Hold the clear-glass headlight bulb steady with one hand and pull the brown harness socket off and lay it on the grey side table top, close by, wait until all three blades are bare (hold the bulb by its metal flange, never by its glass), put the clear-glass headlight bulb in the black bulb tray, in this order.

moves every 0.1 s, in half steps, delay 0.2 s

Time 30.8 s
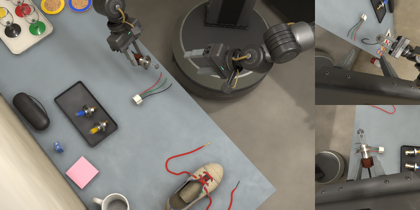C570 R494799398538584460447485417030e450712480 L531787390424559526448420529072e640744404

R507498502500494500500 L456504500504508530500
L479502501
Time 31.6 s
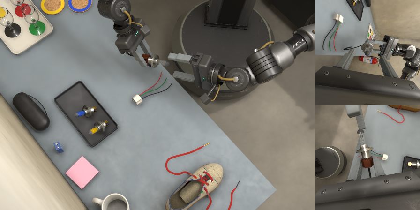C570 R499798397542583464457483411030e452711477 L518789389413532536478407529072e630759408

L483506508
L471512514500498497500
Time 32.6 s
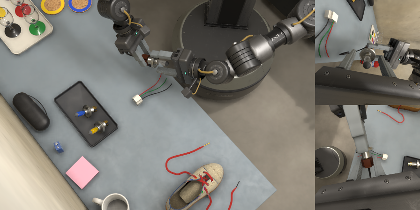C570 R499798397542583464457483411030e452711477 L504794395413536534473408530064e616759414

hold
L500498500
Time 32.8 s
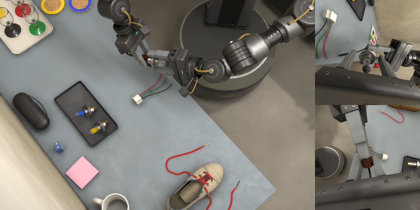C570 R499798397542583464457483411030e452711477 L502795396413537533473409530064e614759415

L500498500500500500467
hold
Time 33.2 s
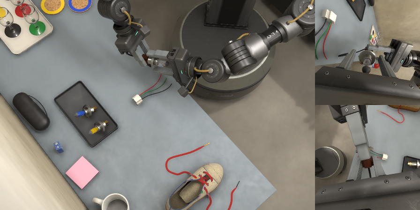C570 R499798397542583464457483411030e452711477 L502795396413537533473409530061e614759415

hold
hold
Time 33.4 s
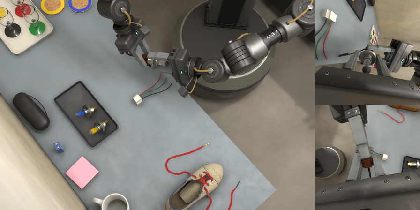C570 R499798397542583464457483411030e452711477 L502795396413537533473409530045e614759415

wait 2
R498502504499496501500
R494504508
R487504501501506499500
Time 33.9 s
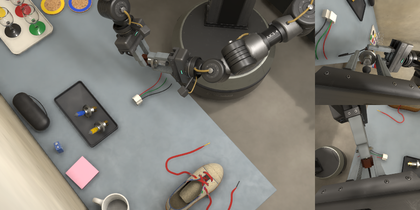C570 R499798397542583464457483411030e451711477 L502795396413537533473409530045e614759415

R486504494504514496500
R490504501501502501500
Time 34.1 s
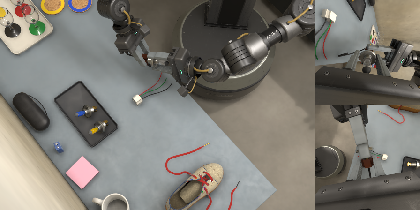C570 R498798398542583464458482411030e451711477 L502795396413537533473409531045e613759416

R495506513496488507500
R494504506498498504500
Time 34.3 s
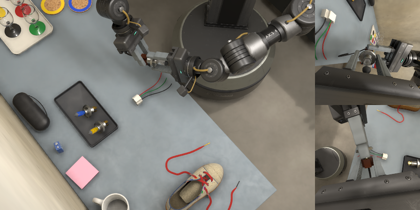C570 R498798398543583464455484412030e451711478 L501795396413537533472409530045e613759416

R489502494506514497500
R492504500503506500500
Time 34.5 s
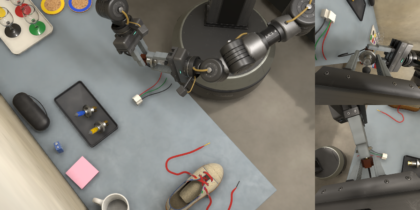C570 R498798398542583464458482411030e451711478 L501795397413537533473409530045e613759416

R494506511497490506500 L507498496500500500500
R491504505500498503500
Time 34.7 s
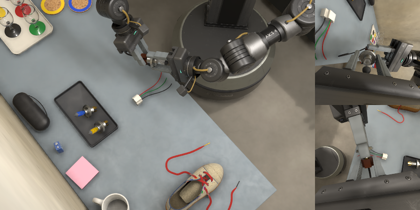C570 R498798398542583463456484412030e451711478 L501795397413537533473409531045e613759416

R489502494506514497500
R492504500503506500500
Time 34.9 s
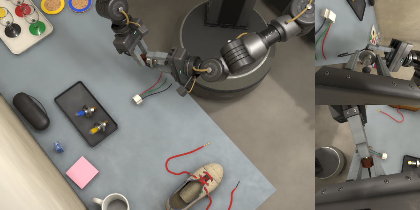C570 R497798398543583464459482411030e451711478 L501795397413537534473409531045e613759416

R494506511497490506500
R491504505500498503500
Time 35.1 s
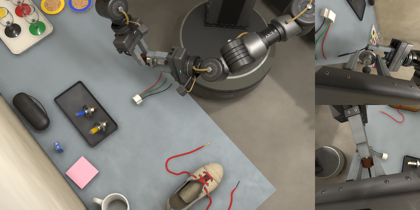C570 R497798398543583463455485412030e451712478 L501795397413537533472409531045e613759416

R487502495506514497500 L507496493
R492504500503506500500
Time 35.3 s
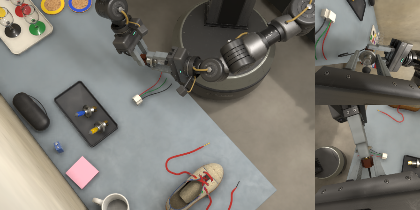C570 R497798398543583464458482411030e450712478 L501795397413537533472409531045e613759416

R494506511496490507500
R491506505498498504500
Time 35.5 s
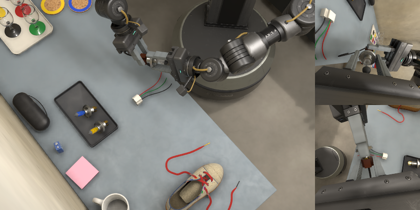C570 R497798398543583464456484412030e450712478 L501795397413537533472409531045e613759416

R486502494506514497500
R490504501504506502500
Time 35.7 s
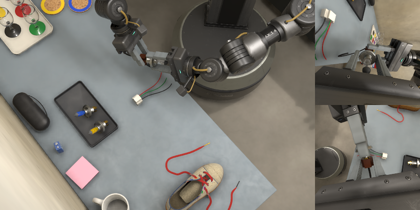C570 R497798398543583463458482411030e450712479 L501795397413537533472409531045e613759416

R494506511498490507500
R491506505498498504500
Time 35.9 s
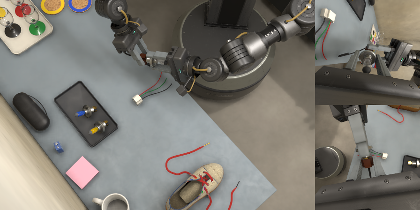C570 R497798398543582463456484412030e450712478 L501795397413538533472409531045e612759416

R489502494506514497500
R490504501503506500500
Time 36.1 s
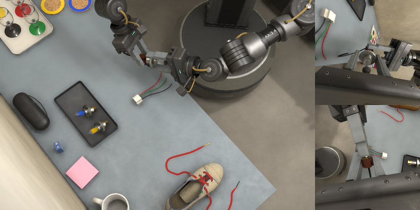C570 R497798398543583463458482411030e450712479 L501795397413537533473409531045e613759416

R493506513498488507500
R491506505498496504500
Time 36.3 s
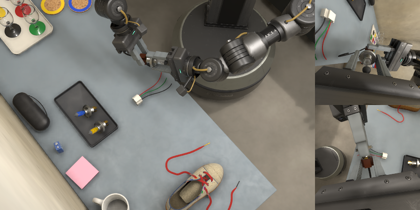C570 R497798398543582463456484412030e450712478 L501795397413538533472409531045e612759416

R486502494506514497500
R490504501503506500500
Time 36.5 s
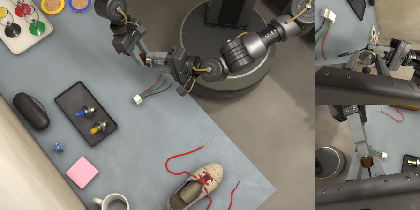C570 R497799398543583464458482411030e450712479 L501795397413537533472409531045e613759416

R494506511498490507500
R491506505500498506500
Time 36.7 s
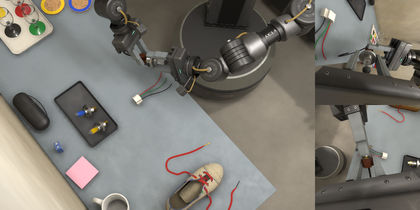C570 R497798398543582463456484412030e450712479 L501795397413537533472409531045e613759416

R487502493506514497500
R490504498503506500500
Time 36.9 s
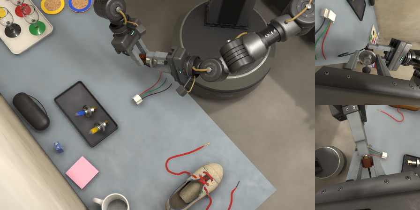C570 R496799398543583464458482411030e450712479 L501795397413537533472409531045e613759416

R497506514496488507500
R498506516497490506500
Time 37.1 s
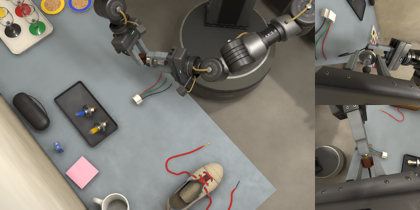C570 R496799398543583463456484412030e450712479 L501795397413537533472409531045e613759416

R496500501501502501500
R496498493503508497500
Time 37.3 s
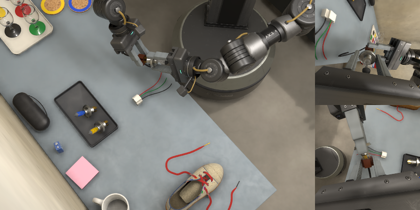C570 R495799399542583464458482411030e450712479 L502795396413537533472409531045e613759416

hold
hold
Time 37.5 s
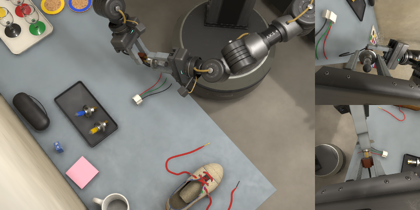C570 R495799399542583464458482411030e450712479 L502795396413537533473409531045e614759415

hold
hold
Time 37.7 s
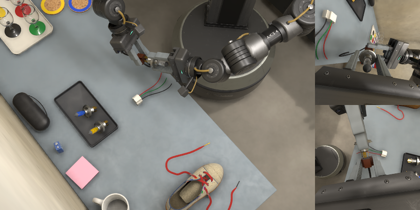C570 R495799399542583464457483411030e450712479 L502795396413537533473409531045e614759415

hold
R493502501
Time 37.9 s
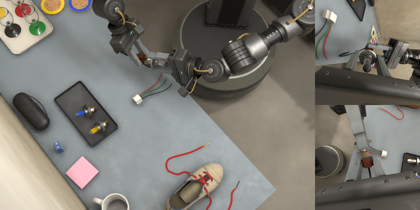C570 R495799399542583464457483411030e450712479 L502795396413537533473409531045e614759415

R482506504501502501500
R462516503507510502500
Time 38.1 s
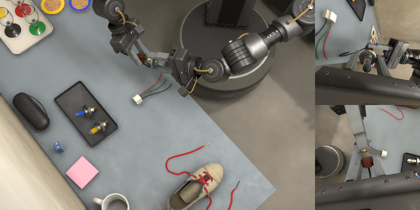C570 R495799399542583464457483411030e450712479 L502795396413537533473409531045e614759415

R446524499513520505500
R434538492522530509500
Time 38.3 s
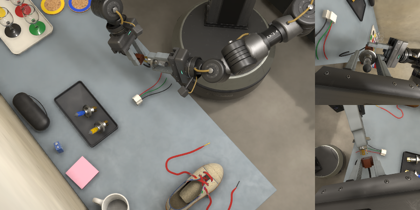C570 R492800399541583464456483412030e449713480 L502795396413537533473409531045e614759415

R434548483527538513500
R442566483531544515500
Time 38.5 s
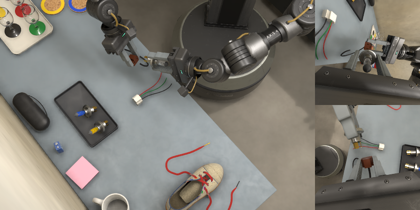C570 R487803399538586465450487415030e449713480 L502795396413537533473409531045e613759415

R454576486531548515500
R469580494528542515500
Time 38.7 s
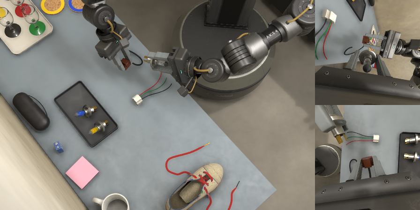C570 R480808397529590469439493421030e451713475 L502795396413537533472409531045e613759415

R482574498522534512500
R491564503515522507500
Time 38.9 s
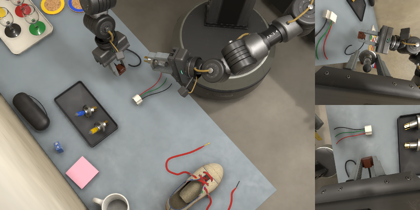C570 R476816396521595475427498431030e454713468 L502795396413537533473409531045e614759415

R496548501507512504500
R499532501
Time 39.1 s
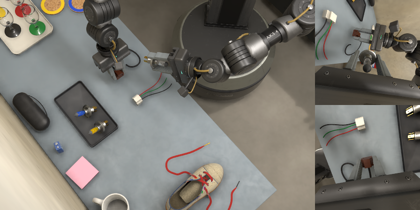C570 R474823396515597480421500439030e457716461 L502795396413537533473409531045e614759415

R501520501500502500520
R501510501
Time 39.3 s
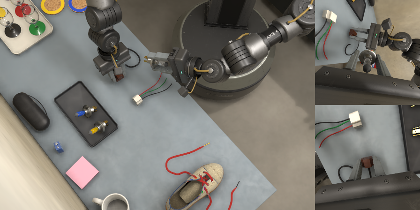C570 R474828396513597482419500442030e459718457 L502795396413537533473409531045e613759415

hold
hold
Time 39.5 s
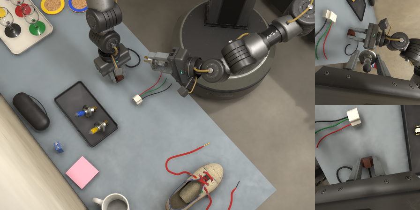C570 R474829396513597482418500442031e459720457 L502795396413537533473409531045e613759415

hold
hold
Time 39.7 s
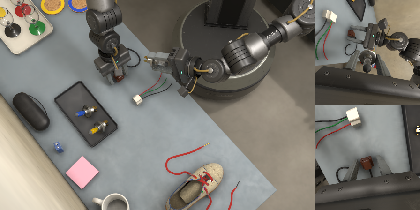C570 R474830396513597482418500442050e459720456 L502795396413537533473409531045e613759415

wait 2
R499488501
R498472504500498500522
R497444506496494498500
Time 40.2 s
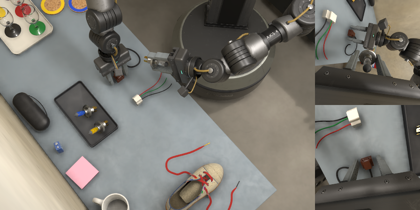C570 R474830396513597482418500442050e459720456 L502795396413537533473409531045e614759415

R500420508492488497500
R507398504487480495500
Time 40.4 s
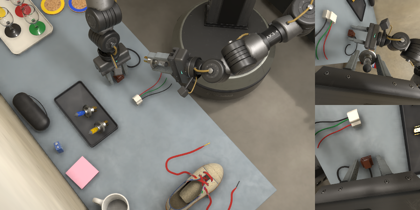C570 R474827396513597481419500442055e458719458 L502795396413537533473409531045e613759415

R514388503483474494500
R525386501482470493500
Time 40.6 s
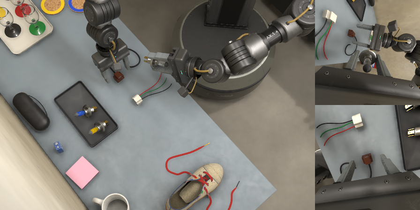C570 R474820397515597479421499439072e457715462 L502795396413537533473409531045e613759415

R537388501482468493500
R555396503482468493500
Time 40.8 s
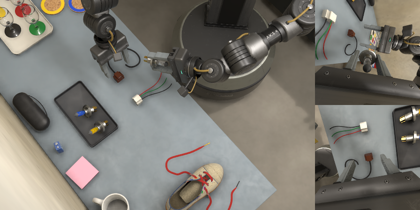C570 R475809397518595476426497433072e456710468 L502795396413537533473409531045e613759416

R569410506482468493500
R583434509482470493500
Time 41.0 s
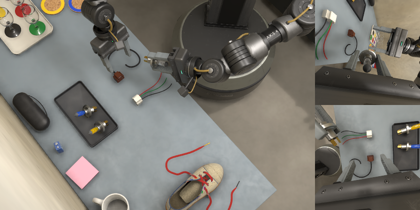C570 R478799397523593472434494426072e455706475 L502795396413537533473409531045e613759415

R589456509482472493500
R573478507486478494500
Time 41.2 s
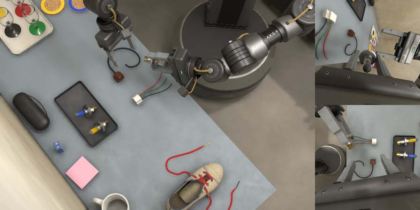C570 R484789398529591469442491419072e455703479 L502795396413537533473409531045e613759415

R552490505490484496500
R528496503
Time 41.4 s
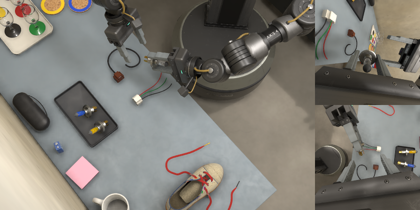C570 R493784399534588466450487415072e455702481 L502795396413537533473409531045e613759415

hold
hold
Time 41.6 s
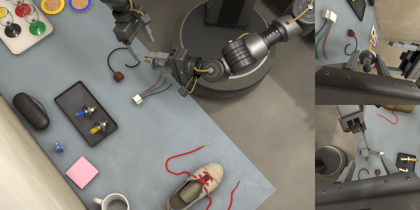C570 R498783399537586465454484412072e454702482 L502795396413537533473409531045e613759415

hold
R503508497500500500492
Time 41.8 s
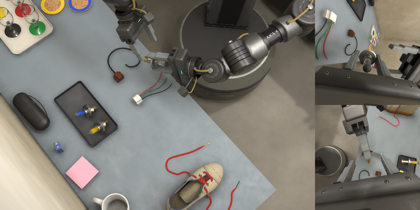C570 R500783399538586465455484412072e454702482 L502795396413537533473409531045e613759415

R507516493501502499500
R514530486501504499500
R522540482501506499500
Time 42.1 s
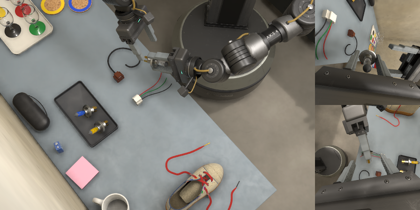C570 R500783399538586465455484412072e454702481 L502795396413537533473409531045e613759415

R524546479501506499500
R523544481501506499500
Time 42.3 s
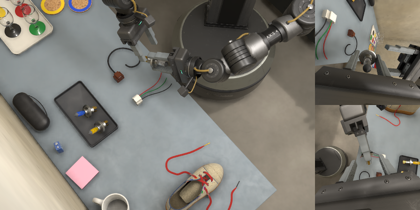C570 R501786398538586465454485413064e455703479 L502795396413537533473409531045e613759415

R517536483500504497500
R512524489500504497500
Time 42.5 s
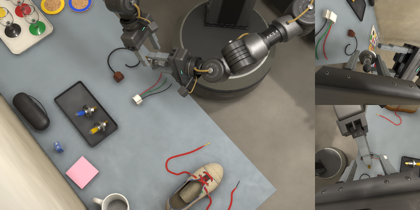C570 R504792396538586465452485414064e456705473 L502795396413537533472409531045e614759415

hold
R503502500
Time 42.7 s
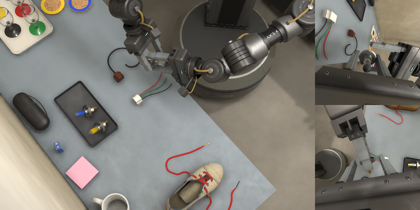C570 R505795394538586464451486414064e457706471 L502795396413537533473409531045e614759415

hold
R501500501500500500467
